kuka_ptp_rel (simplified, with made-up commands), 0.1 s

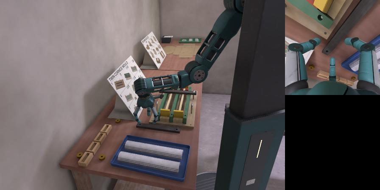R joints -83 25 64 -38 -101 -74, 193 402 57, 0 0 -100, -90 44 0, 75, tips 0 -46 153, 40 23 152, -40 23 153. Torso joints 829. Base. Camera -705 604 701, 86 -18 -47, -24 -97 -8

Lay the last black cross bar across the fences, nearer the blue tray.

PTP_REL {A1 -0.11, A2 1.00, A3 -2.45, A4 0.37, A5 0.50, A6 1.78}
GRIP(75.6)
